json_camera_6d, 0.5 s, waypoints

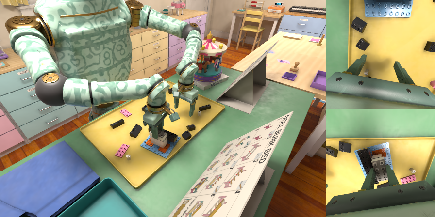R -21 95 703, 2 78 63, -52 54 -66, 31. L 98 5 839, 1 79 62, -73 -42 54, 79. Base. Camera 598, -1 -78 -62
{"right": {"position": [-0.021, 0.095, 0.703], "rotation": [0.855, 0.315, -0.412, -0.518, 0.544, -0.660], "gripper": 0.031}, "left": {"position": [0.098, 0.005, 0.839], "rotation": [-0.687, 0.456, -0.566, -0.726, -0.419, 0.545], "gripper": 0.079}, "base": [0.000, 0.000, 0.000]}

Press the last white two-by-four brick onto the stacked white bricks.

{"right": {"position": [-0.019, 0.094, 0.709], "rotation": [0.855, 0.315, -0.412, -0.518, 0.544, -0.660], "gripper": 0.021}, "left": {"position": [0.098, 0.005, 0.840], "rotation": [-0.687, 0.456, -0.566, -0.726, -0.419, 0.545], "gripper": 0.079}, "base": [0.000, 0.000, 0.000]}
